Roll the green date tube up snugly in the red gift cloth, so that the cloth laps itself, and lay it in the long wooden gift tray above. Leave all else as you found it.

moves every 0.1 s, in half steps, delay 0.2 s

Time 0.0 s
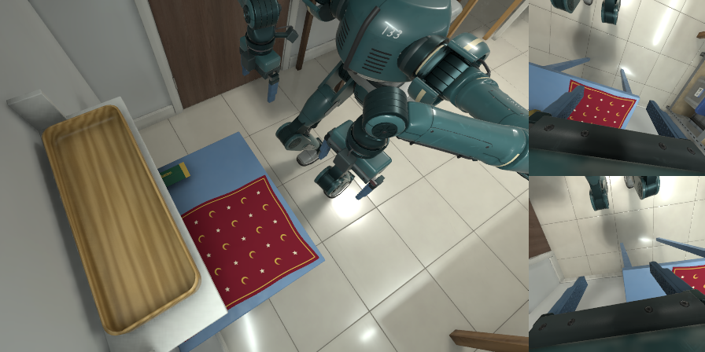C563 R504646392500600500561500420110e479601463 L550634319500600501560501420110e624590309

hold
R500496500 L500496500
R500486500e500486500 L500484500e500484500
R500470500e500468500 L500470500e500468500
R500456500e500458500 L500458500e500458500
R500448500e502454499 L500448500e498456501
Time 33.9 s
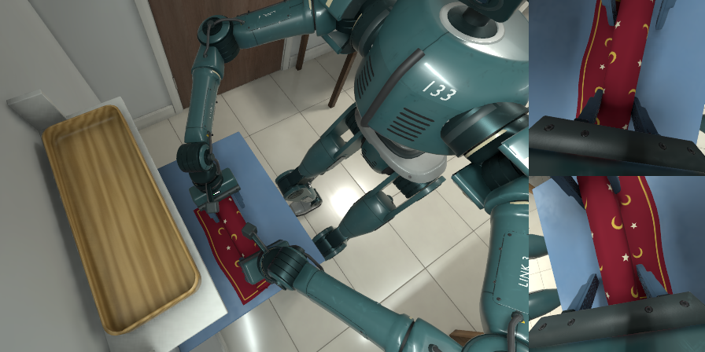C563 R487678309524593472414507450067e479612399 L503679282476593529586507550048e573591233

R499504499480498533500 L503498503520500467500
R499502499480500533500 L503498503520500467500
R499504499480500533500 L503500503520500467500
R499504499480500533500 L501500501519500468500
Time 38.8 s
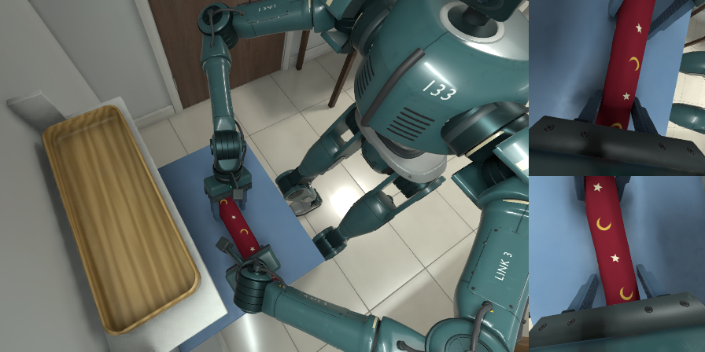C563 R487679308493588453419467452067e479612407 L503678283509587549581465547048e565598239

hold
hold
hold
hold
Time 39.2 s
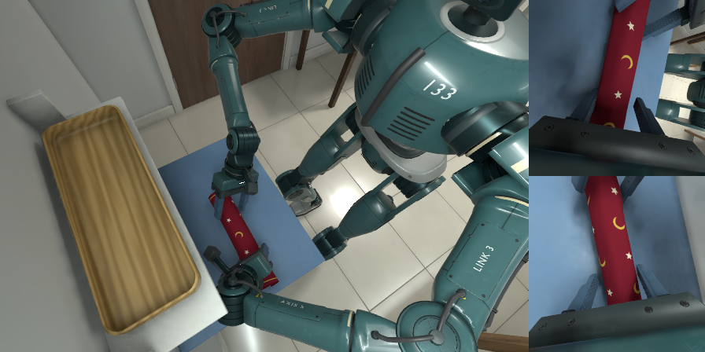C563 R487678308485584448422457454067e480614409 L504678283517583553578456545067e562601242

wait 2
L499500499
hold
L499500499
hold
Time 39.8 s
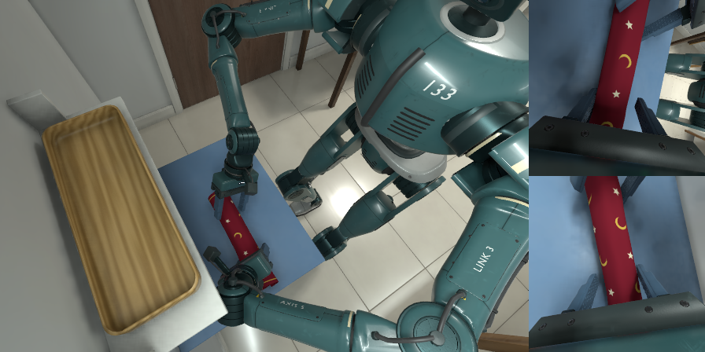C563 R487678308485584448422458454067e480614409 L504678283516583553578456545067e562600241

hold
R499496501499500501507 L494470480500500500508
R503490503 L490440458499500501513
R512488487 L498434443497500506500
R522492465 L514450442495500511500
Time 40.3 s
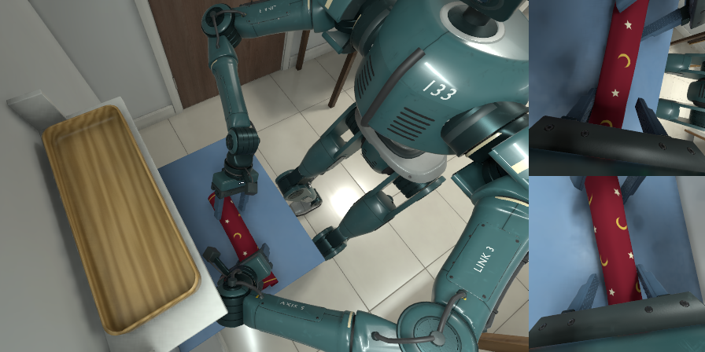C563 R487678309485584448422457454074e480614409 L502672279516584552578457545080e563597240

R528498450e500508442 L529468434491500519500e563462457
R530502445500500500495 L543480428486500523500
R523510453 L550486426485502524500
R513516463 L546488431486502523500
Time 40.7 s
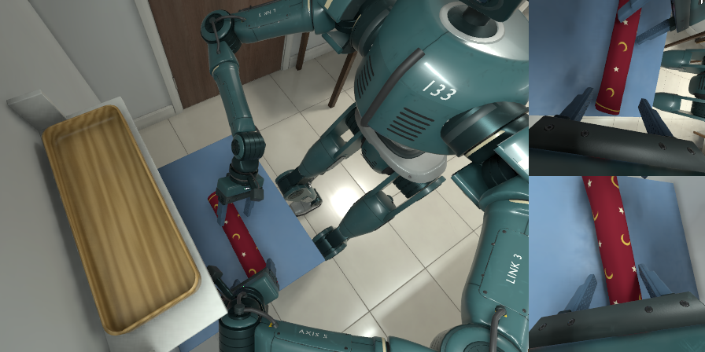C563 R493677300485584448422457454072e480616399 L508664265505588546583470548080e576590232

R504512482 L529492458492500514500
R501506493500500500500
hold
R500506497500500500460
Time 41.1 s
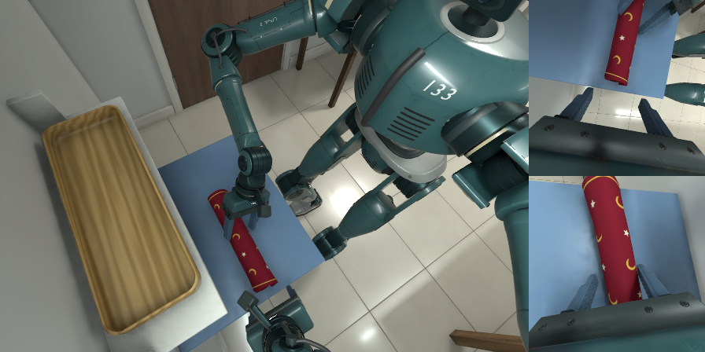C563 R495678295485584448422457454069e481617394 L514662255494591540585483549080e589587227

R500506497499502501460
R499504499499502501460
R501502501500500500460 L500500500
R501504501501500499490
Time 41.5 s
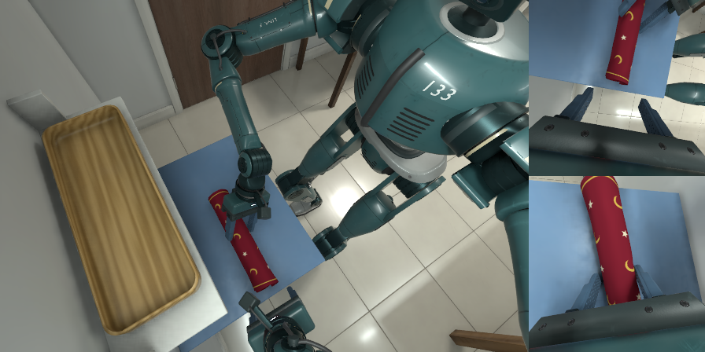C563 R494679294484584448422457455051e481618394 L514662255495591541585483549080e588587227

R501506501501500499490
R500500503500500500490
R500470503
R500436503
